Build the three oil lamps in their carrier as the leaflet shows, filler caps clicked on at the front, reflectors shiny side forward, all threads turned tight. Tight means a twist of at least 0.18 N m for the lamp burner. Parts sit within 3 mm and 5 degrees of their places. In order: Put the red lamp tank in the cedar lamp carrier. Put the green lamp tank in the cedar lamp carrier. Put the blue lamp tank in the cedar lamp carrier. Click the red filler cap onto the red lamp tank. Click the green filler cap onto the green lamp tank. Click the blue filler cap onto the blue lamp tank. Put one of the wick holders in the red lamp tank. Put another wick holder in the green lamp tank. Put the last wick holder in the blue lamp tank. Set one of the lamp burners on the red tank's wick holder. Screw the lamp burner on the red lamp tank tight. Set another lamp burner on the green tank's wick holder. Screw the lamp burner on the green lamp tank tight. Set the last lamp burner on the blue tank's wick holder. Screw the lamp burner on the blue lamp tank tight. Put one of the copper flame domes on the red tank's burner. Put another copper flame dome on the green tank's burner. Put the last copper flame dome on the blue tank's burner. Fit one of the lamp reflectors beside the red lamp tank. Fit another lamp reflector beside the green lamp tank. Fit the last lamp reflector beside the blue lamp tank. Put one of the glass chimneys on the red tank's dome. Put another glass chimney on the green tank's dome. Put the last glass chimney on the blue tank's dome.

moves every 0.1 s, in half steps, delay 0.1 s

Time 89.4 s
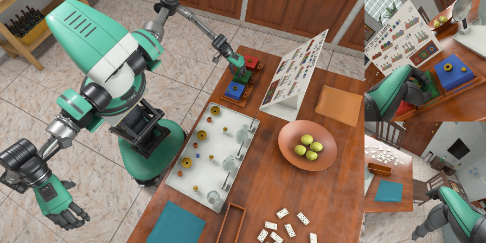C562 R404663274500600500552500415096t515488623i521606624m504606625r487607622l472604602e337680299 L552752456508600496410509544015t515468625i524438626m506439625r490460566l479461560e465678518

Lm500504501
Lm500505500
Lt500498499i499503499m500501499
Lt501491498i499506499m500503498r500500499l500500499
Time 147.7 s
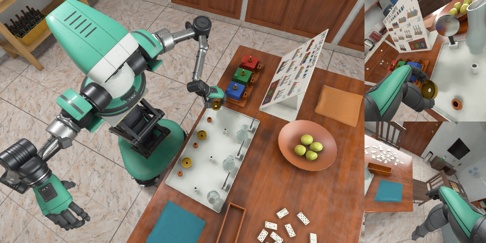C562 R404663274500600500552500415096t515488623i521606624m504606625r487607622l472604602e337680299 L521750408500600500405500468048t515488624i524425626m506426625r490460560l479460555e504693484

L559450583500448500500
L563472590500442500500
L566484593503440501500r499499499l500499498
L566488593503440501500
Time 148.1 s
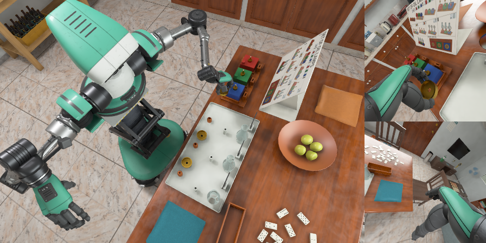C562 R404663274500600500552500415096t515488623i521606624m504606625r487607622l472604602e337680299 L532738423500600499422499438048t515488624i524426626m506426625r490459557l479459553e500689492

L567488595502440499500
L567488595502440499500r500498499e491490513
L567488595502440499500e497484507
L566488593502440499500e503476498
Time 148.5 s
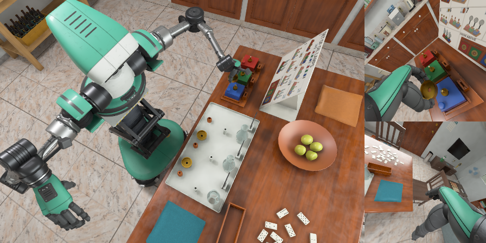C562 R404663274500600500552500415096t515488623i521606624m504606625r487607622l472604602e337680299 L548736445499600499460499409048t515488624i524426626m506426625r490457556l478459551e497687496

L566488593502440499500e509476492
L566486593502440499500e514476484
L567490595502440499500e520484476
L567492592502440496500e525482468
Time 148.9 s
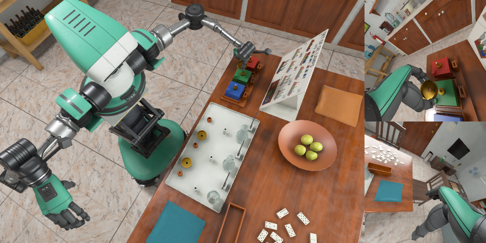C562 R404663274500600500552500415096t515488623i521606624m504606625r487607622l472604602e336679299 L560734462499600499496499400048t515488624i524426626m506426625r490457556l478459551e498683494

L561500587502444496500e528490459
L555508576501452497500e530492450
L535522551502468499500e524502459
L518530524502484499500
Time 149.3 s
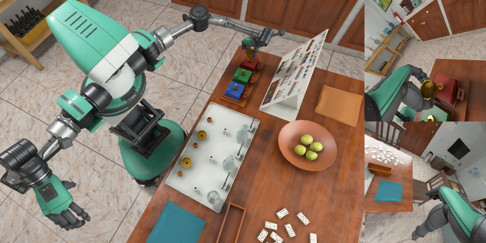C562 R404663274500600500552500415096t515488623i521606624m504606625r487607622l472604602e337680299 L573734479500600499535499407048t515488624i524426626m506426625r490457556l478459551e503681486

L504526507
hold
hold
hold
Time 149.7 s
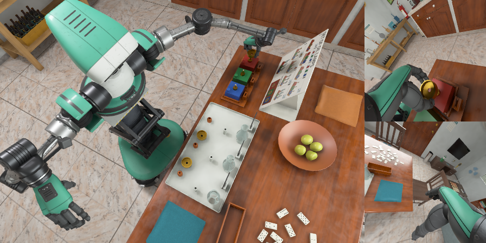C562 R404663274500600500552500415096t515488623i521606624m504606625r487607622l472604602e337680299 L575739482500600500542500409048t515488624i524426626m506426625r490457556l478459551e505682482

hold
hold
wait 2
L498510504499500503500
L497520507
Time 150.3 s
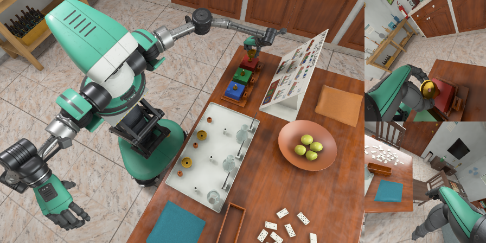C562 R404663274500600500552500415096t515488623i521606624m504606625r487607622l472604602e337680299 L575739482500600500542500409048t515488624i524426626m506426625r490457556l478459551e505682482

L499524506499500503500
L499520503
L500518500
L499518498
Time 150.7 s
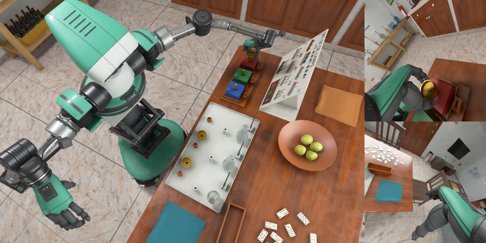C562 R404663274500600500552500415096t515488623i521606624m504606625r487607622l472604602e337680299 L575744483498600500542500409048t515488624i524426626m506426625r490457556l478459551e506684482

L500512500
hold
L498500501t502486499
hold
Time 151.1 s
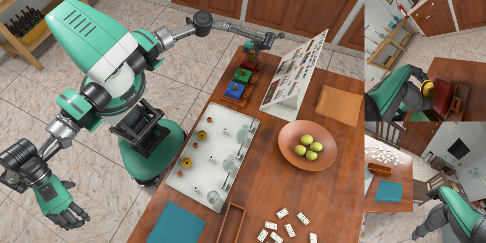C562 R404663274500600500552500415096t515488623i521606624m504606625r487607622l472604602e337680299 L575746483498600499542500409048t515488624i524426626m506426625r490457556l478459551e506684481

hold
L500504500
L500510500
L500512500t500485499
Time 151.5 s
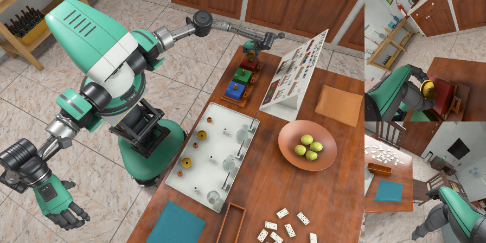C562 R404663274500600500552500415096t515488623i521606624m504606625r487607622l472604602e337680299 L575746483498600499542500409048t516488624i524426626m506426625r490457556l478459551e506684482

L500510500
L500508500
L500506500
hold
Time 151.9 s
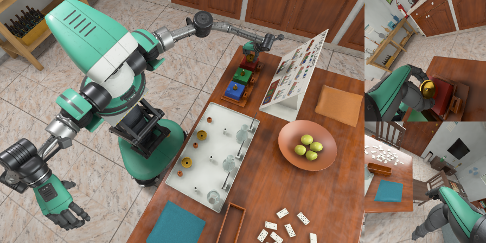C562 R404663274500600500552500415096t515488623i521606624m504606625r487607622l472604602e337679299 L575748483498600499542500409047t516488625i524425626m506426625r490457556l478459551e506685481

hold
L500504500499512503500
L500504500499528503500
L503504501500562500500
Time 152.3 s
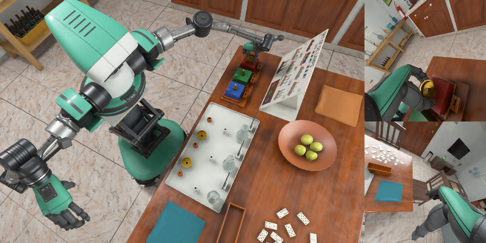C562 R404663274500600500552500415096t515488623i521606624m504606625r487607622l472604602e337680299 L575749483497600499534500406047t516488625i524425626m506426625r490457556l478459551e505685483

L503504501500592500500
L503504501498610501500
L504506500498614501500
L503506498500614500500
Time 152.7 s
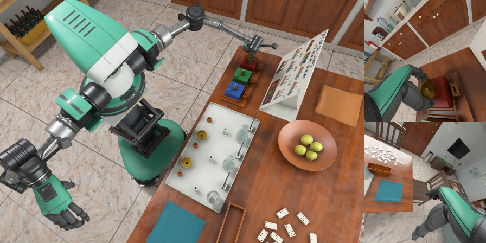C562 R404663274500600500552500415096t515488623i521606624m504606625r487607622l472604602e337680299 L576749483498600501475500403047t516488625i524425626m506426625r490457556l478459551e497686495

L502504496500614500500e419528567
L502506496498614501500
L502506496498614501500e425532547
L500504496498612501500
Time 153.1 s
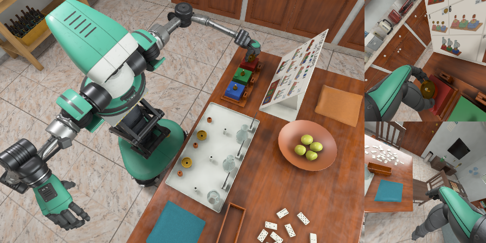C562 R404663274501600500552500415096t515488623i521606624m504606625r487607622l472604602e337680299 L576749483498600502409500459047t515488625i524426626m506426625r490457556l478459551e479692512

L500506496497608499500
L500506496499602498500
L500504496499596498500
L498504497498592501500
